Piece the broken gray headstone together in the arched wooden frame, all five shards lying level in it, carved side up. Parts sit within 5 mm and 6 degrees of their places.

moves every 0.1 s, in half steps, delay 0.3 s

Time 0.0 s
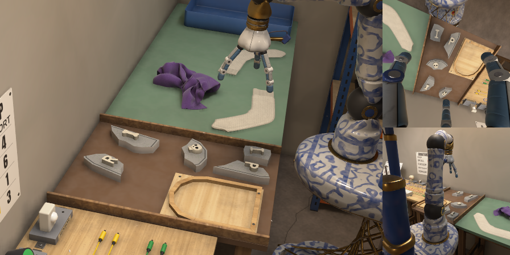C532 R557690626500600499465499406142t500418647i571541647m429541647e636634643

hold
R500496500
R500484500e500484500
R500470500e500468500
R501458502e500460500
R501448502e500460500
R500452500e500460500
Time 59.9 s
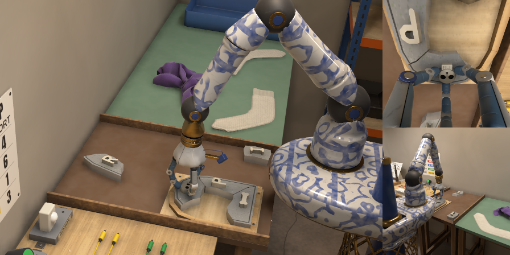C532 R518760586499600500434499425033t500475646i523513646m480511646e560628586

Rt500497500i502501500m498502500
Rt500494500i505503500m493504500
hold
R502488499m495503500
R500474500
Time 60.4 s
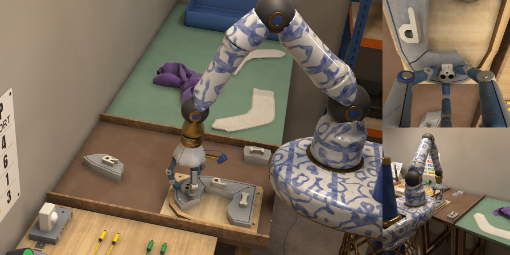C532 R518760586499600500434499425041t500471646i527515646m477513647e560628586

R491456505500502500500i499500500
R478446511500504500500i498499500e524478496
R448458527502512499500
R417480542501520497500
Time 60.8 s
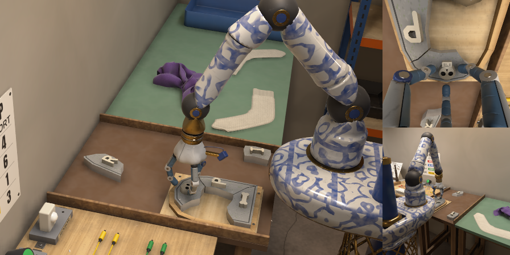C532 R517755586499600500433499426049t500468646i530517647m472516647e563625586

R395496553499524498500
R388500557500526500500
R388500557501528502500
R386502556501528502500
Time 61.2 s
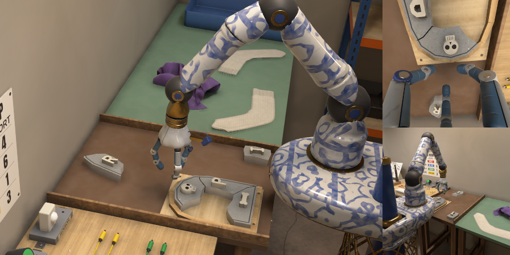C532 R501749594500600500424500435048t500468646i528516646m472516647e558629588

R384502558501528502500
R386502558501526502500
R401508551499524503500
R419516543499520504500
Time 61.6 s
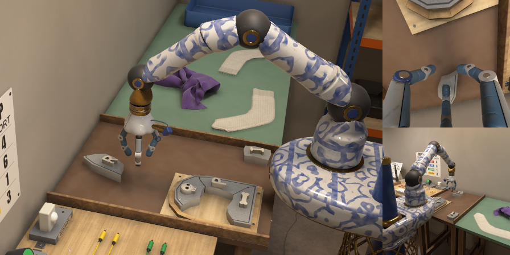C532 R476748607501600500412501452048t500468646i528516646m472516647e545647594

R450522527501512504500
R477524512501506504500
R491516505
hold
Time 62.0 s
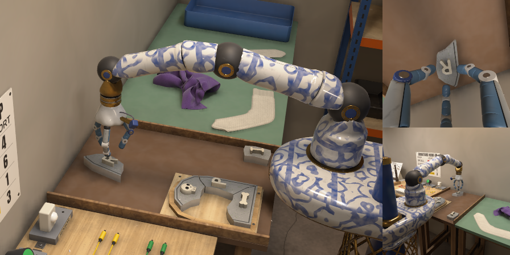C532 R459751615501600500407501464048t500468646i528516646m472516647e537673600

hold
R499498498500500500500
hold
R500500500
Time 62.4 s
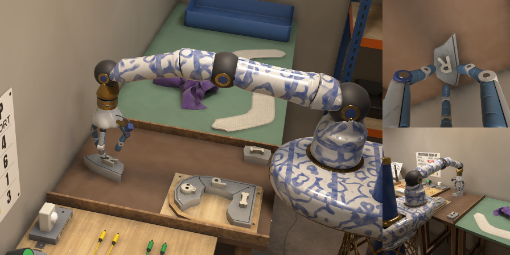C532 R458753616500600500406500465048t500468646i528516646m472516647e537675601

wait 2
R502510499t500504500i496498500m504498500
R502520499500498500500
R502530499t500504500i496498500m504498500
R501534502t500504500i496498500m504497500
